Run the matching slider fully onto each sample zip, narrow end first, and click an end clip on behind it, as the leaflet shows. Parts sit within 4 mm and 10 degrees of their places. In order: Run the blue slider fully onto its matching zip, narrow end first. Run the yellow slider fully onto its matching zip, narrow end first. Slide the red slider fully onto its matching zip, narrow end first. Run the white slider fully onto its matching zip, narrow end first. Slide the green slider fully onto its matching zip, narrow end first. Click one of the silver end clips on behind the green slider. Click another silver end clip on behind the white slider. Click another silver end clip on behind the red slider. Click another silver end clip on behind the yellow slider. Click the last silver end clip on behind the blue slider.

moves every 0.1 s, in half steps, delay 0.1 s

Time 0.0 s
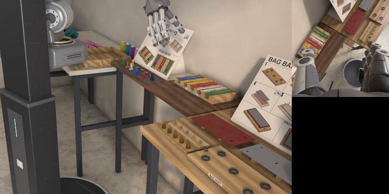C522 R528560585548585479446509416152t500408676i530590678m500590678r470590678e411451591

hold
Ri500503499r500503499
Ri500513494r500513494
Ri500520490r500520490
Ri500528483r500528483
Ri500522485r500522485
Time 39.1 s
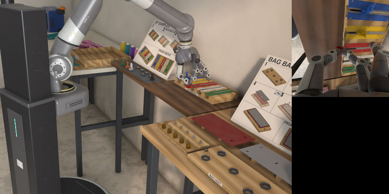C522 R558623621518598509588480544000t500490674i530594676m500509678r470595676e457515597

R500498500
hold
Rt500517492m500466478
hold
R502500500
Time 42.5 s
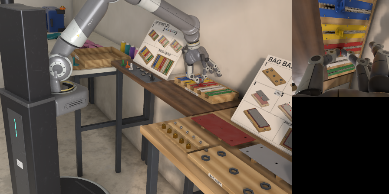C522 R573622629530594515585467542000t500488675i530594676m500510678r470595676e463520598

Rt500493500i500509496m500508500r500509496
Rt500490500i500516492m500509500r500517491
Rt500490501i500521488r500517490
R500498500t500495501i500519488m500503501r500516489
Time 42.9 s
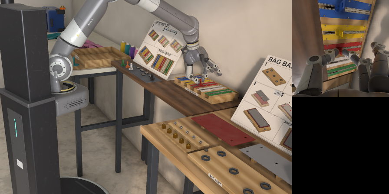C522 R572622629530594515584466542010t500483675i530602673m500516677r470603673e463519598

R500482500t500499501i500514490m500500501r500514489
R498464502500502500500t500501500i500509493r500511492
R482454517500510500500t500502500r500507494
R464454536498522502500r500503497
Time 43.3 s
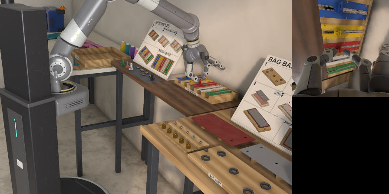C522 R572619629530594515585466541017t500478676i530622660m500519678r470621660e461518598

R443470558497536504500i500501498
R431488569499548504500r500505496
R426498573499556506500i500502498r500505496
R428498571499560506500i500503497
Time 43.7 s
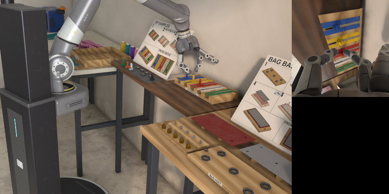C522 R561612640531595507593468519016t500479676i530621660m500518678r470620661e451514605

R430498571499564506500i500503497e477502542
R428498573498572508500i500505496e486508546
R425498577500578508500i500503497
R422500582502586509500
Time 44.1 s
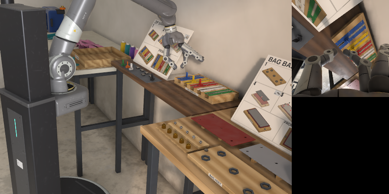C522 R545611654527596492592472471016t500479676i530620661m500518678r470624657e445513614

R420498584505592507500i500505496
R417498585505596507500i500505496
R415498585505596507500
R415500585507594506500
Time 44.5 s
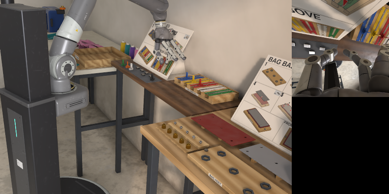C522 R527611672513598482553478418016t500479676i530622659m500518678r470625657e443517626

R413500584507594504500
R411498584508590502500
R411500586508584500500
R411506584506576499500
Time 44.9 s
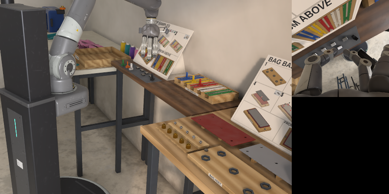C522 R508611690498599484486484402016t500479676i530625657m500518678r470625657e439520635

R416514579506566499500
R431524566504550499500
R450530547502534498500
R469532530502518498500
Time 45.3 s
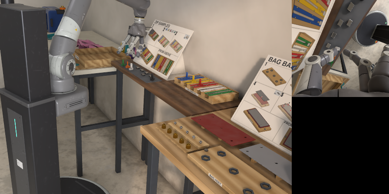C522 R490613707493599490440488421016t500479676i530625657m500518678r470625657e432522641

R485528515502506500500
R495520505
R498514502502500500500
hold
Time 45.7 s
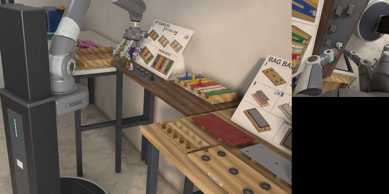C522 R485619712493599492434489426016t500479676i530625657m500518678r470625657e431523644

hold
hold
hold
R500518500
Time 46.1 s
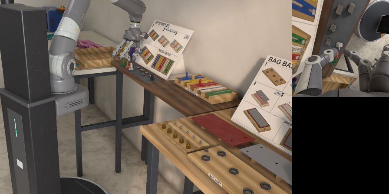C522 R485620712493599492434490426016t500479676i530625657m500518678r470625657e431523644

R500536500500502500500
R500538500e509506506
R500530500t500504500m500495500
R500520498t500505500
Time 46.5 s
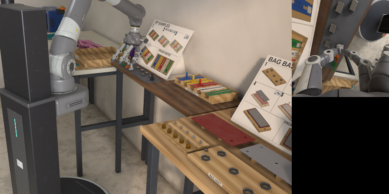C522 R485627712493599492433489427015t500479676i530625657m500518678r470625657e432524645

R498514500t500505500m500494500
R498506500t500505500m500494500
Rt500505500m500494500
Rt500505500m500494500
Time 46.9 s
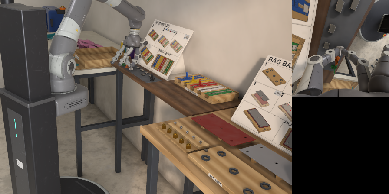C522 R485630712493599492433490427003t500485676i530625657m500511678r470625657e432525646

Rt500505500m500499499
Rt500507497i500498502m500487494r500499501
Rt500515492i500494505m500475486r500495504
Rt500520488i500493506m500465479r500492507
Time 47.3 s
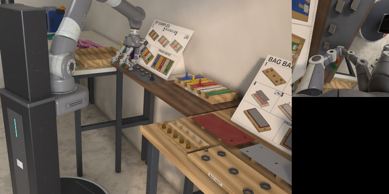C522 R485629712493599492433490427000t500488676i530624657m500510678r470624657e432525646

Ri500492506r500492506
Rt500519490i500492506m500465479r500492506
Rt500518491i500492506r500492506
Ri500492505m500465479r500492505
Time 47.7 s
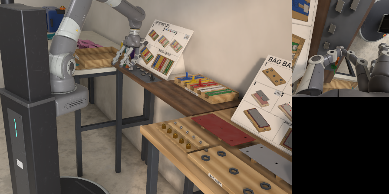C522 R485629712493599492433490427000t500490674i530614665m500509678r470614665e432525646

Ri500492505r500492505
R500496500i500492505r500492505
R500482500i500492505r500492505
R502464498500498500500i500492505r500493504
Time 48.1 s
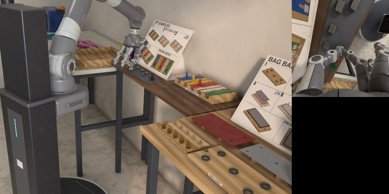C522 R485629712493599492433490427000t500490674i530605671m500509678r470605672e432525646

R507444487500492500500
R518436473500484502500
R538456443498468502500
R558486414498454502500i500500499m500465479r500498501
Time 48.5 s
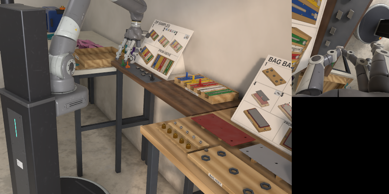C522 R488617708494599492441490420000t500490674i530598675m500509678r470599675e431521641

R566500399498440502500
R568500396498430502500
R566500397496422499500i500497501
R568500396496418499500
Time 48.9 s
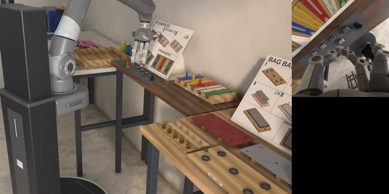C522 R503617686498599488484488402000t500490674i530598675m500509678r470598675e435517631

R566498395496414499500
R566500395496410499500
R564500399496412499500
R563500403496414497500
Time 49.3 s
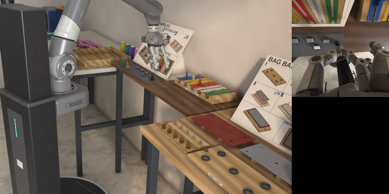C522 R518617663507599488549486414000t500490674i530595676m500509678r470598676e437512620

R560498408498418498500
R555498411498424498500
R554500415499430496500
R552500417499432496500
